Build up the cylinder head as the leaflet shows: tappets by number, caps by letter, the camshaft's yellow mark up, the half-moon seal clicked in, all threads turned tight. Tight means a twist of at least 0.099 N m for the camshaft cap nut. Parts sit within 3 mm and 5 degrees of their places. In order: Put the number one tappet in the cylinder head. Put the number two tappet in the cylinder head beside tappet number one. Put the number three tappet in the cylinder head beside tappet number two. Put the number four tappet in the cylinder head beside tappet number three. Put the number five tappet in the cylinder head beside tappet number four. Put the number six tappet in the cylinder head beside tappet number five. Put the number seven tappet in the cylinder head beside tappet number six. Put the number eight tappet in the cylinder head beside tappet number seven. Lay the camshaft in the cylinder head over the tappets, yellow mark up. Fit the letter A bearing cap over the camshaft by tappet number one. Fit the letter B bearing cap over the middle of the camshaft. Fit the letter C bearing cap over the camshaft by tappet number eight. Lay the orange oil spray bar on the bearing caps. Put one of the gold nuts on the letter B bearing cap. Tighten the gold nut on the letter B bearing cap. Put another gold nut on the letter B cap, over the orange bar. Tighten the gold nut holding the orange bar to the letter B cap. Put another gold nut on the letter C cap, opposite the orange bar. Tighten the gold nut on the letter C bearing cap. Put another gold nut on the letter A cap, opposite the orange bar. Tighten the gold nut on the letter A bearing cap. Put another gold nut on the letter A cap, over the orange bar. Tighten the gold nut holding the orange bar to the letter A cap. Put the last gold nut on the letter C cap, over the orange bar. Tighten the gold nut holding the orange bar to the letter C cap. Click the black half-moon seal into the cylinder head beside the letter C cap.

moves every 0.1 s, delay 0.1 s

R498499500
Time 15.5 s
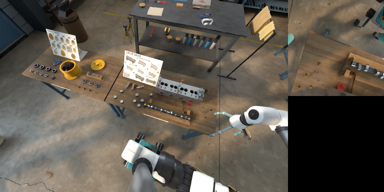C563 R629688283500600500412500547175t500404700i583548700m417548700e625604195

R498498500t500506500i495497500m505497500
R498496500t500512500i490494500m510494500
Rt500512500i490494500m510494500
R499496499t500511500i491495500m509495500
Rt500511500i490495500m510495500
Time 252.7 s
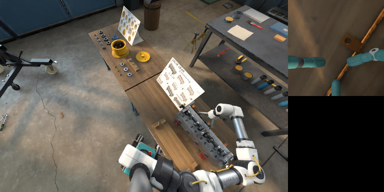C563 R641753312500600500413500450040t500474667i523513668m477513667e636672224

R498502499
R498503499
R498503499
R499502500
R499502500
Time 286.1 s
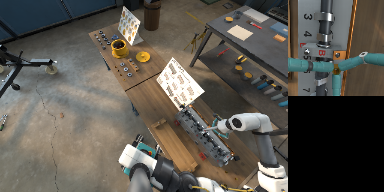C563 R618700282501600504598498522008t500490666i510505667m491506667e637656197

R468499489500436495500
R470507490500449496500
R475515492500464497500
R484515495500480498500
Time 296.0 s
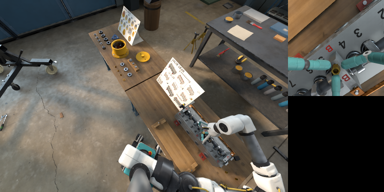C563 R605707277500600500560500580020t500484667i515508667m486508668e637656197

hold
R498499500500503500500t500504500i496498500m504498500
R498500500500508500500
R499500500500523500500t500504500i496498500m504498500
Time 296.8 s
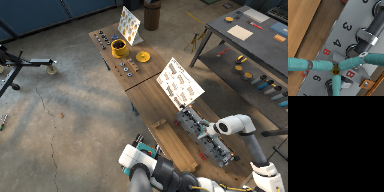C563 R605708277500600500590500543011t500488668i510505668m489507668e637656198

R498500499500576500500t500507495i492496495m509494495e499496494
R498499499500577500500t500508495i491495494m510493494
R498499499500576500500
R498499500500576500500t500506497m509495495
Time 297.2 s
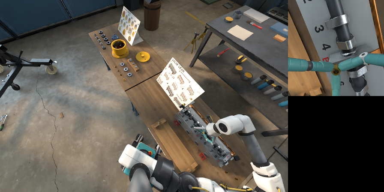C563 R605708277500600500592500460009t500490666i509506667m490506667e637656197

R498498500500576500500
R498498500500577500500
R498499500500577500500
R498499500500577500500
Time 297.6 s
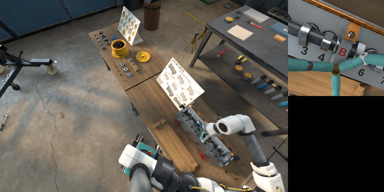C563 R605708277500600500540500409009t500490666i509506667m490506667e637656198

R498499500500576499500
R498498500500576499500e500498495
R498498500500576500500
R498498500500576500500
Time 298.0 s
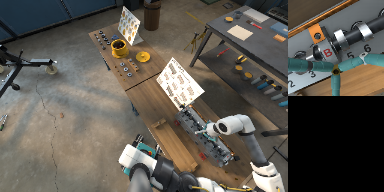C563 R605708277500600500448500415009t500490666i509506667m490506667e637656198

R498499500500576500500
R498499500500577500500
R498499500500577500500e499497496
R498499500500577500500
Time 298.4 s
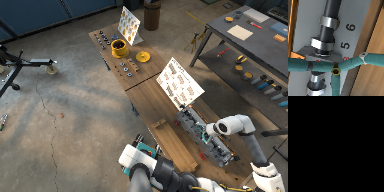C563 R605708277500600501401500483009t500489666i509505667m490505667e637656197

R498498500500576500500
R498499500500576500500m510497495
R498499500500576500500
R498499500500564500500e499496497
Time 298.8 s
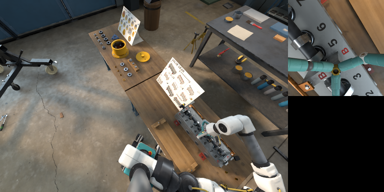C563 R604708277500600501416500555009t500489666i509505667m490505667e637655197

R498498500500541500500
hold
hold
hold
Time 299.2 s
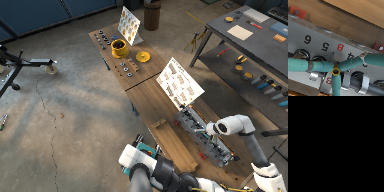C563 R605708277500600501459499591009t500489666i509505667m490506667e637654197

hold
R498497500499495500500t500504498i493496496m508497496
R498497500499486500500t500501499i498499499m503499499
R498497500500466500500t500499500i501500500m499500500
R498497500500447500500t500499500i502501500m499501500
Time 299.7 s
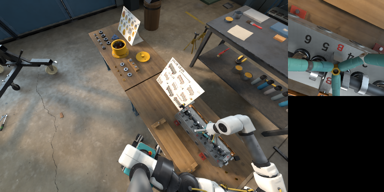C563 R604708277500600500455500589009t500489666i509505667m490506667e637654197

R498497500500432500500t500499500i502501500m498501500
R499498500500426499500t500498500i502501500m498502500
R499499500500424499500t500497500i502501500m498502500e499499497
R499499500500424499500t500498499i502501500
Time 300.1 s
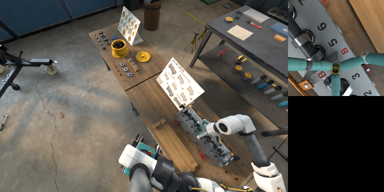C563 R604708277500600500415499553014t500487667i511506667m488506668e637655197

R498499499500424499500m498501500
R498499499500424500500t500499500i501501500
R498499499500424500500t500499501i501501500
R499499500500424500500e499497496
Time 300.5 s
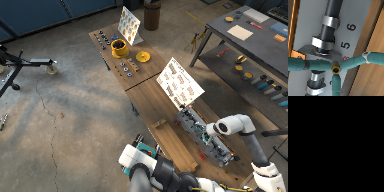C563 R605708277500600500404500471019t500484666i513508667m486508668e637655197

R499499500500424499500
R499499500500423499500
R498498499500423499500
R498498499500423500500
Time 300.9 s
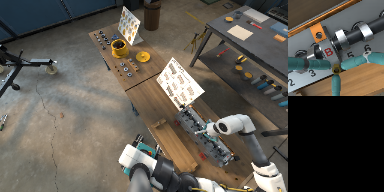C563 R605708277500600500469500405020t500483667i514508667m486508668e637654197

R498499500500424500500
R498499500500424500500
R499499500500424500500
R499499500500424500500
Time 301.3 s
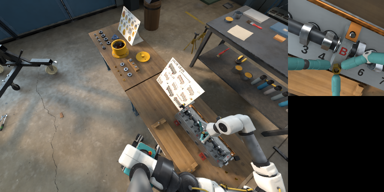C563 R605708277500600500552500414020t500483667i514508667m486508668e637655198

R499499500500424500500e500498493
R498498500500424500500
R498498499500424500500
R498498499500423500500
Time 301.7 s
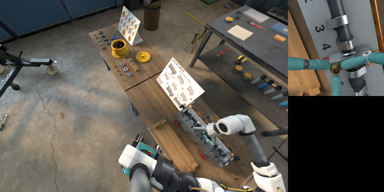C563 R605707277500600500599500483020t500483667i514508667m486508668e637655197

R498499499500423500500
R499499500500427500500
R499499500500448500500
R499499500500471500500
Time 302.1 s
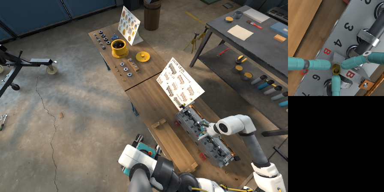C563 R604707276500600500578500563020t500483667i514508667m486508668e637655197

hold
hold
hold
hold
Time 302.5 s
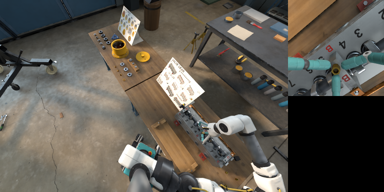C563 R605707276500600500559500581020t500483667i514508667m486508668e637655197

R498499499500506500500t500504501i496498501m504497500
R498500499500514500500
R498500499500534500500t500505500i496497500m504497500
R499500499500553500500t500505500i495497500m501500500e499498493
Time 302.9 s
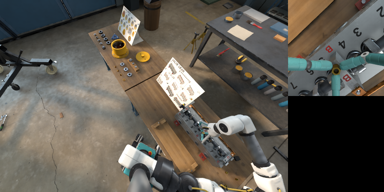C563 R604707276500600500563500577014t500486668i511507668m488506668e637655197

R499499499500567500500t500505500i499500500
R499499499500574500500t500502498i496498498m504498498
R499500500500576500500t500505495i492496494m508495495
R499500500500576500500t500507494i489494493m510493494
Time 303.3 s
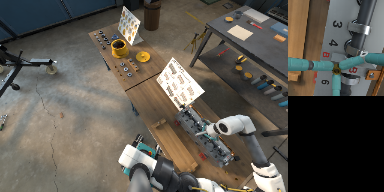C563 R605708276500600500597500523011t500489668i511506669m489507668e637655197

R499499500500576500500e499496496
R498498499500576500500m509495495
R498498499500577500500
R498498499500577500500m509496495
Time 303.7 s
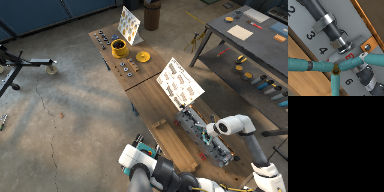C563 R605708276500600500575500434009t500490666i509506667m490505667e637655197

R498498499500576500500
R498498499500576500500
R498498499500576500500
R498498499500576500500
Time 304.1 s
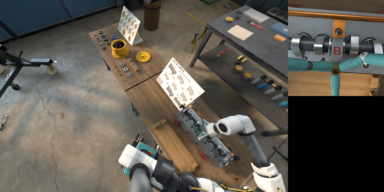C563 R605708276500600500499500400009t500489666i509506667m490505667e637655197

R498498499500576500500
R498498499500577500500e499498496
R498498499500577500500m510497495
R498498499500577500500
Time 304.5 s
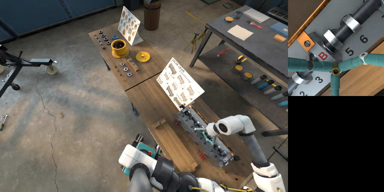C563 R605708276500600500424500435009t500489666i509506667m490504667e637655197

R498498499500576500500
R498498499500576500500
R498498499500576500500e499497496
R498499499500576500500
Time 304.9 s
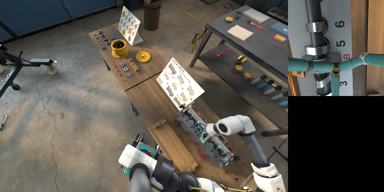C563 R605708276500600500400500505009t500489666i509506667m490505667e637655196

R498499499500576500500
R498499499500573500500
R498498500500553500500
R498498500500530500500
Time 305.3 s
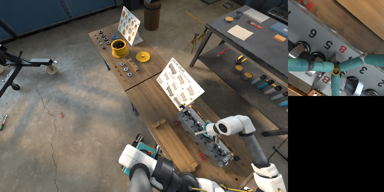C563 R605708276500600501445500584009t500490666i509506667m490505667e637655196

hold
Rt500506497i492493494m511498495
hold
hold
R498497499500494500500t500503498i496496497m505499497
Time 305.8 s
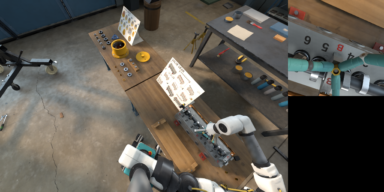C563 R605708277500600501460499592009t500490666i509506667m490505667e637655197

R498497499500486499500t500500499i499500500m500499500
R498497499500466499500t500499500i501501500m499500500
R499497500500447499500t500498500i502501500m498500500
R499498500500432500500t500498500i502501500m499501500e499499497
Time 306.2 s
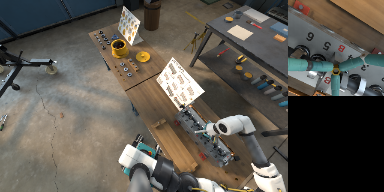C563 R605708276500600501441500581012t500488666i510507668m488505668e637655197

R499498500500426500500t500497500i503501500m498502500
R498498500500424499500i503501500
R498499499500424499500i502501500
R498499500500424499500t500499501i502501500
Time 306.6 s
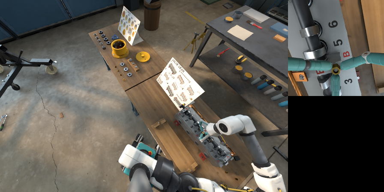C563 R605708277500600500403500523017t500485667i513508667m486507668e637655197

R499499500500424500500t500499501e499498496
R499499500500424500500i501500500m500501500
R499499499500424500500t500499500
R498498499500424499500
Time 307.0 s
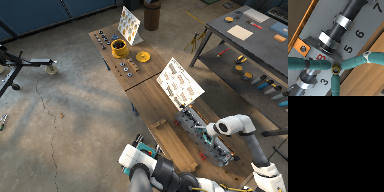C563 R605708277500600500425500434020t500484667i514509668m486508668e637655197

R498498499500424499500
R498498500500423499500
R498499500500423500500
R499499500500423500500e499497495
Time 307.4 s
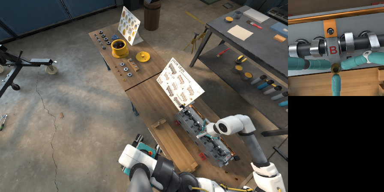C563 R605708276500600500501500400020t500483667i514508668m486508668e637655197

R499499500500424500500
R499498500500424500500
R498499500500424500500
R498499500500424500500
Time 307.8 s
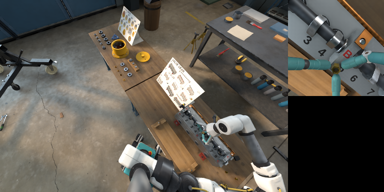C563 R605708277500600500569500427020t500483667i514508668m486508668e637655197

R498499500500424500500
R498499499500424500500
R499499499500423500500
R499499500500423500500
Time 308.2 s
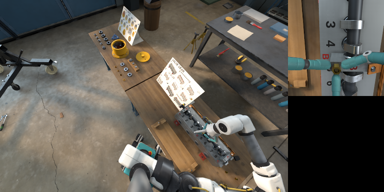C563 R605708277500600500600500504020t500483667i514508668m486508668e637656197

R499499500500427500500e499497496
R498499500500448500500
R498498500500471500500
hold
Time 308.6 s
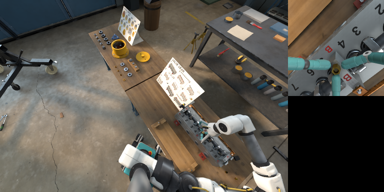C563 R605708277500600500563500577020t500483667i514508668m486508668e637656197

hold
hold
hold
R499499499500506500500t500505500i496497500m504497500
R499500499500514500500
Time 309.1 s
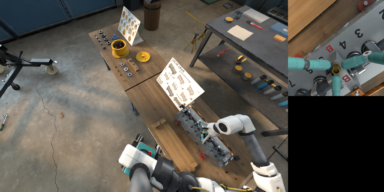C563 R605708277500600500559500581020t500483667i514508668m486508668e637656197

R499500500500534500500t500505500i496498500m504497500
R498500500500553500500t500505500i495498500m501500500
R498500500500567500500t500501499i499500499m501499499
R498500500500574500500t500503497i496498497m505497497
